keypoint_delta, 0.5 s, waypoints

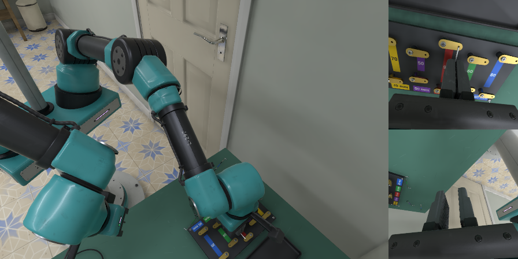R -174 510 217, 6 95 32, -99 1 16, 19. L 119 622 251, 9 99 -6, -79 4 -62, 1. Camera 657, 1 71 70, 100 -1 0

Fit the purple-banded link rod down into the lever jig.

R500500500 L499498501490501488513500507
